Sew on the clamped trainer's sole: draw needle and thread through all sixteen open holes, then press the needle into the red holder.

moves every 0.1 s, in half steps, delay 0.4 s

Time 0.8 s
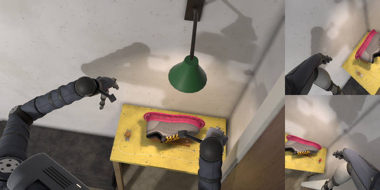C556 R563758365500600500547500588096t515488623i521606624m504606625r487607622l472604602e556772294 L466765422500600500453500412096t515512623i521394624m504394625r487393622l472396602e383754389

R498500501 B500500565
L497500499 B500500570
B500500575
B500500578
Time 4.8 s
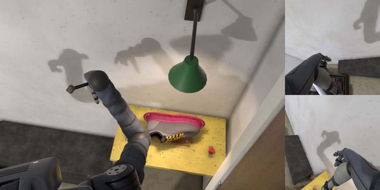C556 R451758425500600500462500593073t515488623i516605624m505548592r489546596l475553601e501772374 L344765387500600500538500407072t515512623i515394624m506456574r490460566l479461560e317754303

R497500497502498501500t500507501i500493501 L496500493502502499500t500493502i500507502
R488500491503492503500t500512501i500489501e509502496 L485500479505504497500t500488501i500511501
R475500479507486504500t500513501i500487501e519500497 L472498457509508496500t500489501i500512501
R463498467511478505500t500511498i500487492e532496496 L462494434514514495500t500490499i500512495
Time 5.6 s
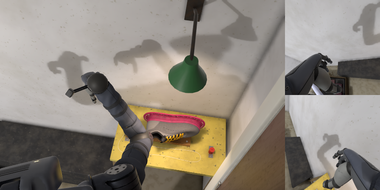C556 R446759422497600505453494588049t515502624i515589624m506544575r490540567l479539560e505772373 L339765379503600506532505405051t515499624i515410625m506456574r490460566l479461560e311754289

R456492449513470514500t500511497i501490499 L524472442508524508500t501488494i501510499
R462492450513474512500t501510499i501495500 L522482464505518505500t500490498i501512500
R468494456512478509500t501509499i500495500 L513490481501512504500t501489499i501505500
R477494469506484508500t501503500i500499500 L505496491i501505499
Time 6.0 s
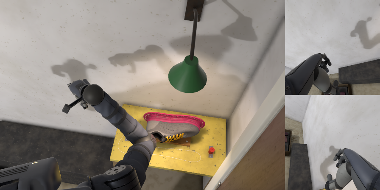C556 R435757411487598514435481574027t516517608i517573608m506544575r490540567l479539560e506775370 L336758360501598519513518403029t516485609i517425608m506456574r490460566l479461560e305742260

R484496481503490505500t500497499i501494498m500500498r500501498l500500499 Li501504499
R494498492t500497500i501497500m500500499r500500499l500501500 Li500502500
Rt500502500i500498500 Lt500500498i501507498m500500498r500499498l500499499
Rm500500501l500500501 Lt500498500i500501500m501500500r500499500l500499500
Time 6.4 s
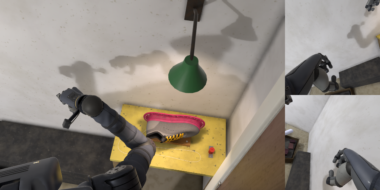C556 R427756402477596519426471560012t517528607i517567608m506543575r490540567l479539560e506778367 L340755355499598521503521402011t517472607i518435608m506457574r490460566l479461560e304734252

Rt500502499i500498499 Lt500498499i500503499m501500500
Rt500502500i499500500 Lt500499501i499498501m500500501r500500501l500500501 B502500500
Rt500503499i500497499l500500499 Lt500498499i500502499r500500499l500501500 B511500500
Rt501507497i501494497m500500497r500500497l501500497 L499500502t500499501i500498501r500501500 B524500500
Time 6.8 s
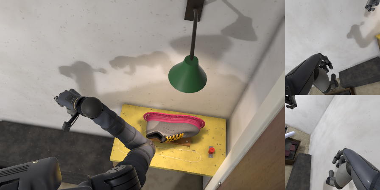C556 R426755401476595519425470559011t517528607i518564608m506543574r490540566l479539560e506779366 L340755355499598520503520402006t518470606i519441607m506457573r490460565l479461559e304734252

Rt501500500i500501500m500501500r500501500l501500500 B537500499
Rt500498501m500500501r500500501l500500501 B547500499
B555500498
Rm500500501 B560500498
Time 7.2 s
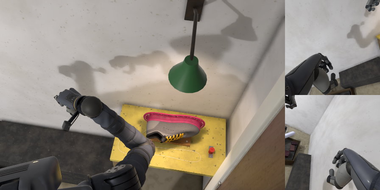C556 R425755403476595520425469559006t517532605i518561606m506543573r490540565l479539559e504779371 L339755357499598521503521402004t518467606i518440607m506457574r490460566l478461559e303734256

Lr500499500 B563500498
B562500498
B558500498
B551500499
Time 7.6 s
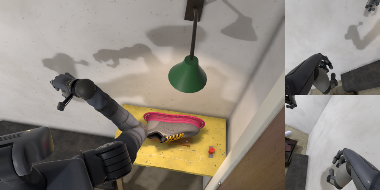C556 R416756427476595519425470559009t518530606i518564607m506543574r490540566l479539560e495779392 L330756381499598520503520402005t517467607i518438608m506457574r490460566l478461559e294734278

R501498496 B542500499
B530500499
B517500499
hold
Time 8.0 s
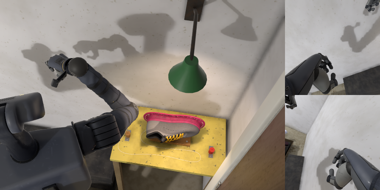C556 R407756451476595519425470559009t518530606i518564607m506543574r490540566l478539560e486779415 L320756406499598520503520402005t518467607i518438608m506457574r490460566l478461559e285734302

B500500495
B499500488
B500500479
L500502508500500500500 B500500472
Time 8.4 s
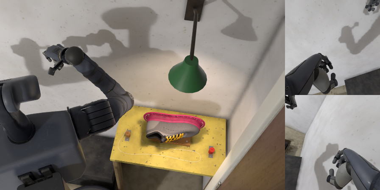C556 R404756459477595519426470560009t518530606i518564607m506543574r490540566l478539560e483779423 L317756414500598520502520402005t518467607i518438608m506457574r490460566l478461559e281734311

R503504507 B500500465
B500500459
B500500453
B500500447
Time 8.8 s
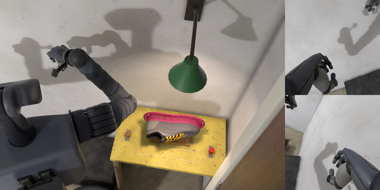C556 R413755459478595521430470565009t518530606i518564607m506543574r490540566l478539560e488779419 L323756420501598521495521402005t518467607i518438608m506457574r490460566l478461559e280734318

B500500441
R502500502 L502500502 B499500436
B499500431
B500500427
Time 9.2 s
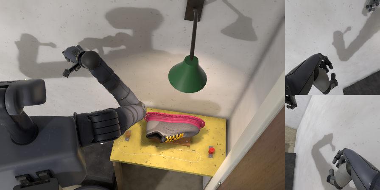C556 R430755458481595523439470573009t518530606i518564607m506543574r490540566l478539560e500779408 L336755431503598520483521404005t518467607i518438608m506457574r490460566l478461559e280734338

B500500424
L502500500 B500500421
B499500419
B499500417
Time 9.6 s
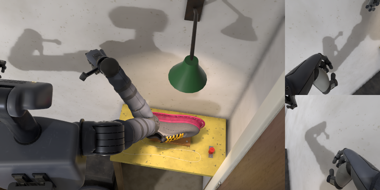C556 R456755453486595527455470584009t518530606i518564607m506543574r490540566l478539560e514779390 L358755447508598519464521409005t518467607i518438608m506457574r490460566l478461559e284735367

B500500416
B500500416
B500500417
B499500418
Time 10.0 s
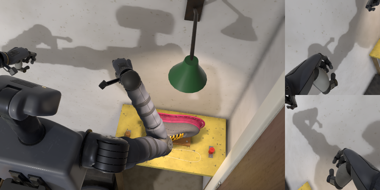C556 R484755441493595529477470592009t518530606i518564607m506543574r490540566l478539560e525779365 L388756458512598517443520421005t518467607i518438608m506457574r490460566l478461559e297735399

B499500419
B499500421
B500500425
B500500429
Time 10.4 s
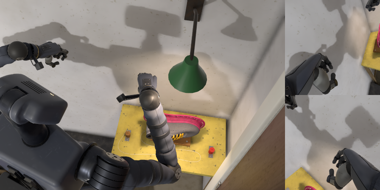C556 R512756418501595530504470595009t518530606i518564607m506543574r490540566l478539560e530779337 L424756462516598513423520440005t518467607i518438608m506457574r490460566l478461559e317735427

B500500433
B500500438
B500500444
B499500449
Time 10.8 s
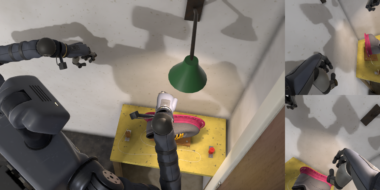C556 R527755398507595530522470593009t518530606i518564607m506543574r490540566l478539560e528779311 L450755458518598509412521456005t518467607i518438608m506457574r490460566l478461559e342735448

L497498501 B499500455
B500500462
R499500502 L497500501 B500500469
B500500475
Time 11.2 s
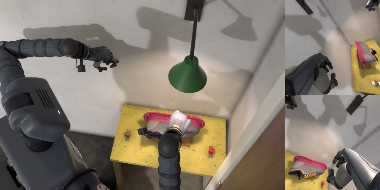C556 R537755378512595528538470587009t518530606i518564607m506543574r490540566l478539560e523779293 L471756450520598506406520472005t518467607i518438608m506457574r490460566l478461559e363735459

B500500483
R498498504 L497500501 B500500491
hold
hold
